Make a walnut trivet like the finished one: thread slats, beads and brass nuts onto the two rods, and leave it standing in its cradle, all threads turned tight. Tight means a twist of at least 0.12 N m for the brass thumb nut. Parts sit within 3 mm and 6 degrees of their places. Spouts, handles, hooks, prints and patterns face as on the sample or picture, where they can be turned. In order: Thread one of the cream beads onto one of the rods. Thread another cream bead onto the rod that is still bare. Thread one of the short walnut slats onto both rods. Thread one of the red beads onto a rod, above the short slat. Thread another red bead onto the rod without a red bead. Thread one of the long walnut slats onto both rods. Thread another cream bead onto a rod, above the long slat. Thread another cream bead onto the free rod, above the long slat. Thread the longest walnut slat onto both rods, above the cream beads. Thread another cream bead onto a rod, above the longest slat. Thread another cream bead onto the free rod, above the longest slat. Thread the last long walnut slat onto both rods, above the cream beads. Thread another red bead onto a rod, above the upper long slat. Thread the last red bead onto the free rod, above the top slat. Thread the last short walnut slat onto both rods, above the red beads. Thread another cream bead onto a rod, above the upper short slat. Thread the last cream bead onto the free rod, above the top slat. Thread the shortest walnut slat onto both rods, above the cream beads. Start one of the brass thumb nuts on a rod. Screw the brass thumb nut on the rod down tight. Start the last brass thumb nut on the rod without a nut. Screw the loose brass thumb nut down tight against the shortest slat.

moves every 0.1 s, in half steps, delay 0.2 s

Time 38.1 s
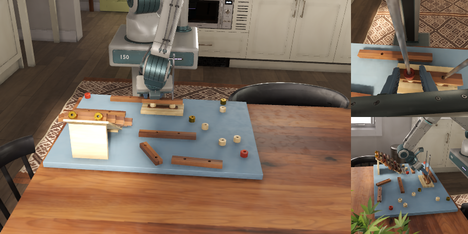C528 R485643547491571570599500513038e505531562

R501488489
R498472473
R496456457
R483452457
R469460468
R447480492
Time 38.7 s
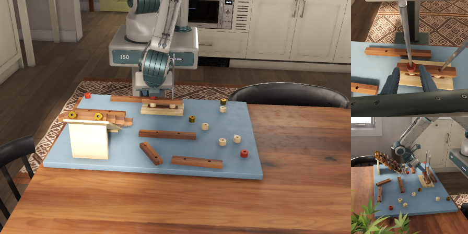C528 R484636540491571570599500513038e504530562

R424498518e470510483
R408512539e468510483
R402518551e465510482
R402522557500498500500e459510482
R403522559e459512482
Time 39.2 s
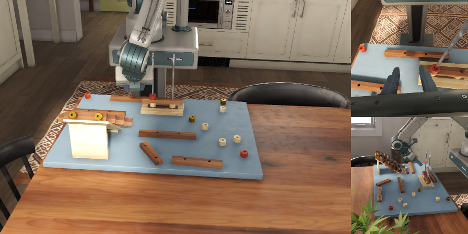C528 R467634542491571570599500513038e497528561

R404522560e458514480
R404522560e457518479
R406524559500498500500
R408526555
R417526550
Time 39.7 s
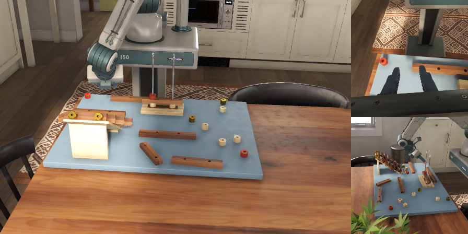C528 R442639556490570570599499514038e487527558

R432522543
R451518532500498500500
R468514521
R483510511
R494504505
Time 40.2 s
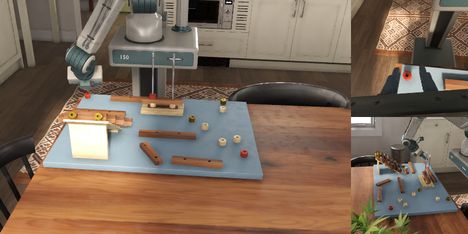C528 R425645566490570570599499515038e476531555

hold
R500500503
hold
R500502503
R500512503
R500522503
R500534503
